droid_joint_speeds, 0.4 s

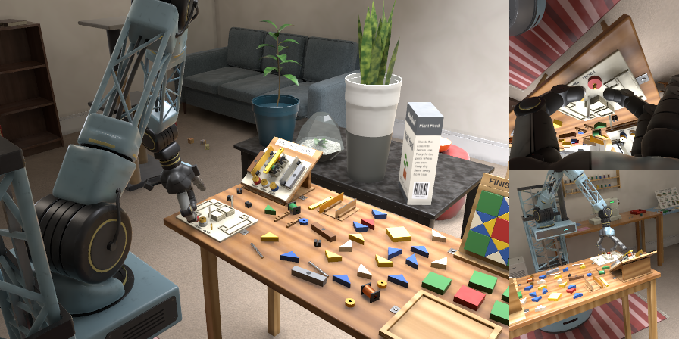R joints -19 39 27 119 -63 37 46, 545 330 34, 24 -15 -96, 64 77 4, 30, tips 0 -28 158, 30 125 157, 0 25 160, -30 123 158. Torso joints 437. Base. Camera -212 -713 754, 64 65 -41, 71 -71 -2

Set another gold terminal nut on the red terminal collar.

[0.45, -0.30, 0.13, 0.19, 0.26, -0.11, -0.56, 0.80, 0.000, 0.000, 0.000, 0.000, 0.000, 0.000, 0.000, 0.000, 0.000, 0.000, 0.000, 0.000, 0.000, 0.000, 0.000, 0.000]
